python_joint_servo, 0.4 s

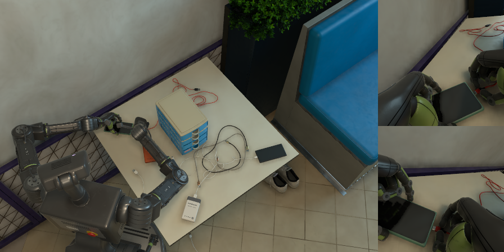R joints 50 17 -59 88 28 -67 62, 561 17 -3, 0 32 -95, 100 4 1, 1, tips 18 34 106, 19 56 108, 7 45 63, -10 43 56, -22 42 51. L joints 76 44 -96 101 42 -43 89, 552 108 14, 4 -41 -91, -100 -7 -2, 47, tips 19 -4 124, 15 -86 125, 6 -45 63, -10 -43 56, -22 -42 51. Torso joints 310. Base. Camera -366 -558 1812, 48 14 -86, 25 -97 -2
right.servo_j([0.871, 0.294, -1.028, 1.538, 0.496, -1.170, 1.081])
right.gripper.move(0.001)
right.move_thumb(0.018, 0.034, 0.106)
right.move_index(0.019, 0.056, 0.108)
right.move_middle(0.007, 0.045, 0.063)
right.move_ring(-0.010, 0.043, 0.056)
right.move_little(-0.022, 0.042, 0.051)
left.servo_j([1.329, 0.773, -1.682, 1.760, 0.729, -0.752, 1.561])
left.gripper.move(0.047)
left.move_thumb(0.019, -0.004, 0.124)
left.move_index(0.015, -0.086, 0.125)
left.move_middle(0.006, -0.045, 0.063)
left.move_ring(-0.010, -0.043, 0.056)
left.move_little(-0.022, -0.042, 0.051)
torso.move(0.310)
base.move(0.000, 0.000, 0.000)

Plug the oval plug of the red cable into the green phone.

right.servo_j([0.845, 0.254, -1.024, 1.564, 0.367, -1.270, 1.241])
right.gripper.move(0.000)
right.move_thumb(0.020, 0.045, 0.101)
right.move_index(0.020, 0.045, 0.102)
left.servo_j([1.312, 0.770, -1.683, 1.762, 0.695, -0.751, 1.579])
left.gripper.move(0.032)
left.move_thumb(0.015, -0.014, 0.125)
left.move_index(0.016, -0.073, 0.125)
